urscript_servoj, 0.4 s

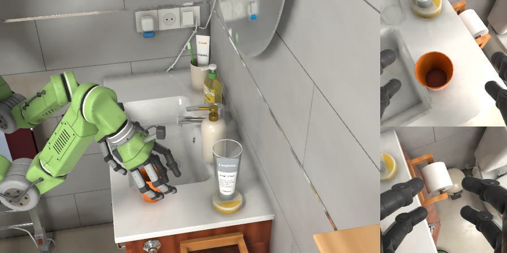R joints 13 -8 60 93 52 -143 150, 545 -320 231, 54 -19 -82, -33 -94 0, 38, tips 18 -27 146, 18 27 147, -18 27 147, -18 -27 147. L joints -42 -18 53 95 23 -104 133, 483 -112 161, 62 -34 -71, -48 -88 0, 97, tips 18 56 147, 18 -57 147, -18 -57 147, -18 57 147. Torso joints 679. Camera 469 -1162 999, 13 80 -59, 98 -17 -3
servoj([0.2186, -0.1377, 1.0479, 1.6245, 0.9033, -2.4937, 2.6221]) # right
rq_move(178) # right
set_thumb([0.018, -0.027, 0.146]) # right
set_index([0.018, 0.027, 0.147]) # right
set_middle([-0.018, 0.027, 0.147]) # right
set_ring([-0.018, -0.027, 0.147]) # right
servoj([-0.7389, -0.3099, 0.9229, 1.6538, 0.3952, -1.8067, 2.3183]) # left
rq_move(58) # left
set_thumb([0.018, 0.056, 0.147]) # left
set_index([0.018, -0.057, 0.147]) # left
set_middle([-0.018, -0.057, 0.147]) # left
set_ring([-0.018, 0.057, 0.147]) # left
set_torso([0.679])

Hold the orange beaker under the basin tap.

servoj([-0.7360, -0.3207, 0.8969, 1.6650, 0.3708, -1.7559, 2.2971]) # left
rq_move(78) # left
set_thumb([0.018, 0.051, 0.147]) # left
set_index([0.018, -0.052, 0.147]) # left
set_middle([-0.018, -0.052, 0.147]) # left
set_ring([-0.018, 0.052, 0.147]) # left
